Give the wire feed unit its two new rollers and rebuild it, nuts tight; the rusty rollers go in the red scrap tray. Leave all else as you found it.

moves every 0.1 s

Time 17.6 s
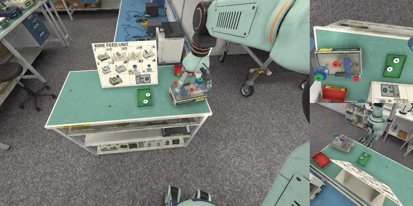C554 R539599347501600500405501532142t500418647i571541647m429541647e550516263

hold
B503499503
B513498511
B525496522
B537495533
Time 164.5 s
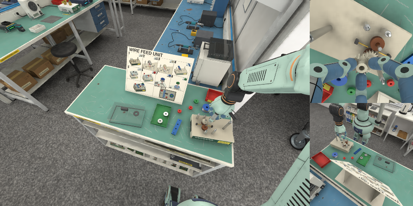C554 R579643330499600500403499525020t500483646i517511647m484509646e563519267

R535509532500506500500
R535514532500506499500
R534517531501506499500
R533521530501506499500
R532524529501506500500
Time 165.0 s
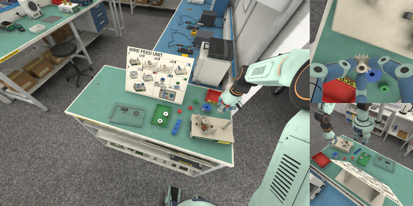C554 R598652347499600499407500536020t500483646i517511647m484509646e573533282

R529529527501506500500
R525534523501506499500
R517534515501505499500
R509531509
R503522504
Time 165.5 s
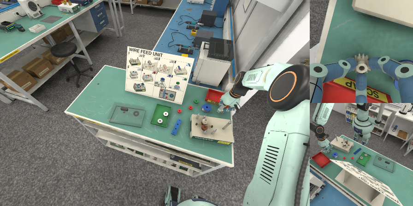C554 R608669356499600500410499543020t500483646i517511647m484509646e581550293

R501514501500501500500
R500506500
R500503500t500509497
R499501500t500505498i492494496m507496497
Rt500497499i499498498m500501499
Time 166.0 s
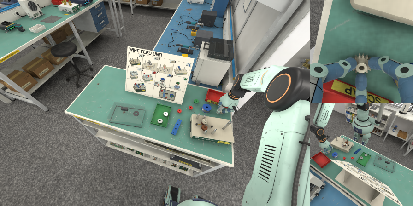C554 R608671356499600500410499544020t500483646i517511647m484509646e582553294

Rt500492500i504501499m495504500
Rt500492501i505502500m493504501
Rt500494501i506503501
Ri503502501m497502501
Rm499501500
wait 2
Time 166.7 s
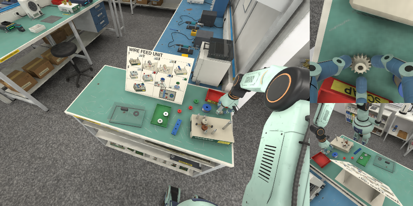C554 R608671356499600500410499544035t500475647i522513647m478513647e582553294

R500492500
R499482499t500501500i499499500m501500500
R494473495500498500500t500504499i495497498m505497498
R487466490500497500500t500503500i498499500m502498500
R477466483500495500500t500503499i496497499m504497499
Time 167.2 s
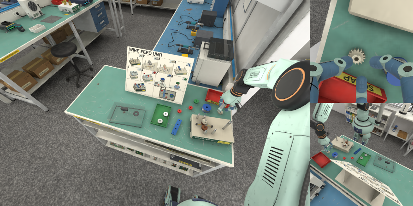C554 R605660354499600500409499541028t500477646i519511646m481511646e579545290

R469468478500494500500t500499500i501500500m499501500
R465472475500493500500t500500501i501500500m500501500
R463477473499493500500t500499501m499501501
R461482471499493500500
R460485471499492500500
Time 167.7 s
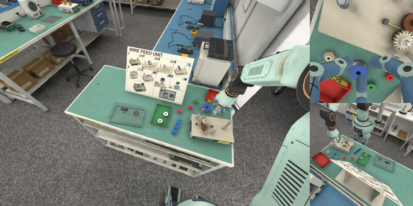C554 R586646340500600501404500529029t500477647i519511646m481512647e567526276

R463491473499492501500
R470498478499493501500
R481503486499496501500
R489506493500497500500
R496506497
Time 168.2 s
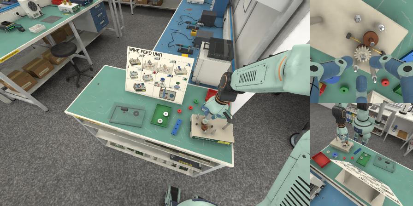C554 R571645330500600501402500519029t500477647i519511646m481512647e561520269

R499503500
R500501500
hold
hold
R500503500
R500507500
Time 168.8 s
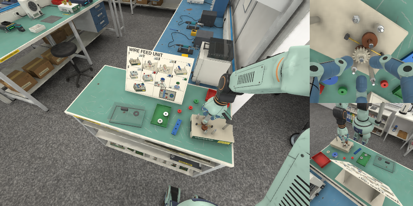C554 R571646330500600501402500518029t500477647i519511646m481512647e561521270

R500511500
R500514500
R500515500
R500513500
R500510500
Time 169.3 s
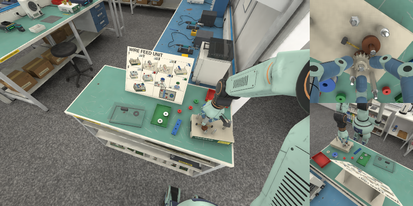C554 R571653330500600500402500518029t500477647i519511646m481512647e562524274

R500507500
R500503500
R500502500
Rt500502499i499500500m502499499
Rt500506498i495497498m506496497
Rt500507498i493496498m508495497
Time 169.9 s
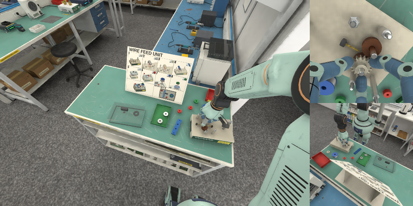C554 R571655330500600501402500518027t500479646i519510646m482511646e562525275

R500497500i493497497
R500492500i494498498
R500485500t500503498i494498497m507497497
R500480500t500503498i493497497
R500482500t500504498i492496497m508496496
